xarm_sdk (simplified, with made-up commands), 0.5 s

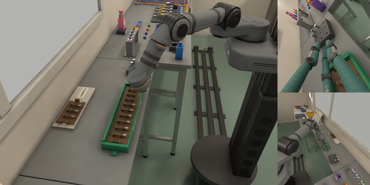R 564 121 84, 16 -88 -44, -97 -7 -22, 20. Base. Camera 380 1144 721, 14 -79 -59, -98 -18 0
arm.set_servo_cartesian([564.5, 120.9, 83.9, -153.7, -60.5, -109.3])
arm.set_gripper_position(130)
base.move(0.0, 0.0, 0.0)

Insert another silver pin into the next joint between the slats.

arm.set_servo_cartesian([580.9, 60.6, 93.2, -176.0, -38.3, -116.8])
